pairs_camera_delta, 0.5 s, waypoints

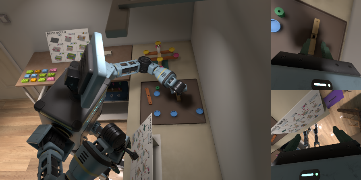R -54 302 909, 13 65 75, -39 73 -56, 110. L 320 3 1532, 19 11 98, 97 -16 -17, 37. Base. Camera 1274, -12 -65 -75

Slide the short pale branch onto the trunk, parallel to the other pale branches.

R: position x=+0 y=+0 z=+0 | L: position x=+7 y=+47 z=+44 rotation rx=-0.1 ry=-0.3 rz=-0.4
